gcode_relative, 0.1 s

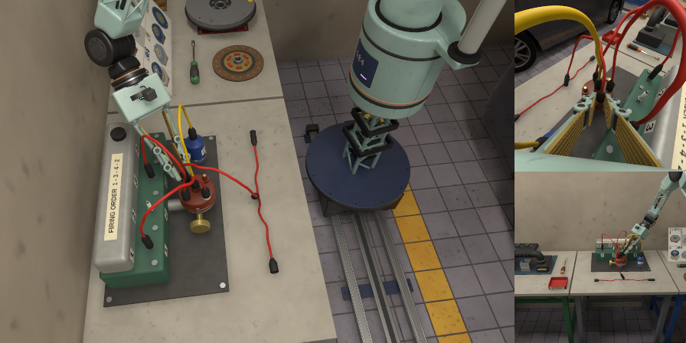R 808 232 142, -21 66 -72, 96 30 -1, 20. Base. Camera 809 826 991, -19 -51 -84, -94 34 0

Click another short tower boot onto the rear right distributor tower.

G91 G1 X0.3 Y0.5 Z-4.6 A0.0 B0.0 C0.0 S0.4
